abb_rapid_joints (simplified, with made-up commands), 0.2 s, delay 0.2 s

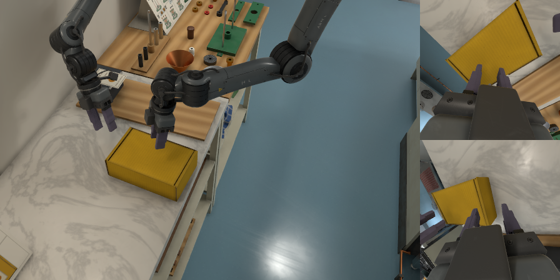R joints 30 35 -44 71 -61 -19 86, 506 -205 131, 14 41 -90, 16 -91 -39, 52. L joints 16 -3 -34 78 -34 -82 34, 462 -26 151, 16 -7 -98, -55 -84 -3, 36. Torso joints 671. Base. Camera 1053 523 1078, -56 -35 -75, -57 82 5
T_ROB_R: MoveAbsJ [30.2,34.8,-43.6,71.2,-61.0,-19.4,85.8], v10, fine, tool0;
T_ROB_R: g_MoveTo 51.7;
T_ROB_L: MoveAbsJ [15.9,-2.7,-33.5,78.0,-33.7,-81.5,34.0], v10, fine, tool0;
T_ROB_L: g_MoveTo 36.4;
Set_torso [670.8];
Set_base [0.0,0.0,0.0];

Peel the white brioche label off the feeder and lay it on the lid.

T_ROB_R: MoveAbsJ [7.6,45.0,-32.9,93.9,-40.8,-19.2,100.8], v500, fine, tool0;
T_ROB_L: MoveAbsJ [16.3,4.4,-34.3,83.0,-26.1,-72.3,38.9], v200, fine, tool0;
Set_base [-0.1,0.1,0.0];
